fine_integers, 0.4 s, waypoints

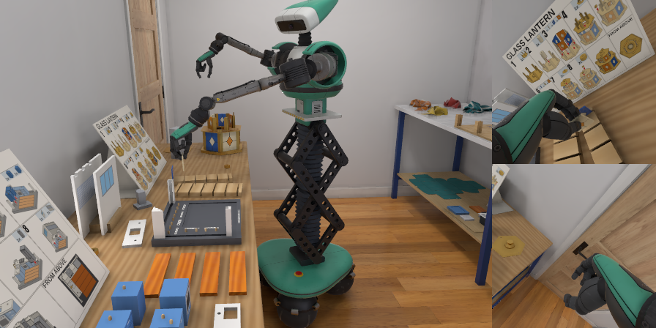R 399 -451 340, 0 0 -100, 99 -15 0, 19, tips 15 24 124, 15 71 125, 6 43 74, -10 40 66, -22 39 59. L 643 306 109, -1 0 -100, -98 18 1, 0, tips 15 -41 125, 24 -55 125, 7 -54 126, -10 -40 59, -21 -41 54. Base. Camera 822 1744 513, -27 -92 -30, -96 29 -2
39920,-45091,33979,23848,20448,92,1875,1453,2350,12437,1534,7102,12510,635,4348,7413,-1027,4048,6581,-2161,3938,5941,64267,30556,10898,20049,-24121,-97,0,1538,-4082,12465,2419,-5463,12522,676,-5411,12572,-971,-3977,5935,-2114,-4051,5397,0,0,0

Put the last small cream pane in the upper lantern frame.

39941,-45125,33966,23700,20573,147,1862,1401,2233,12434,1522,7053,12503,632,4360,7435,-1030,3986,6632,-2138,3945,5943,64251,30592,12956,20027,-24087,-134,4,1718,-6223,11578,2165,-4512,12120,539,-4227,11981,-967,-4111,5665,-2119,-4110,5147,31,10,3
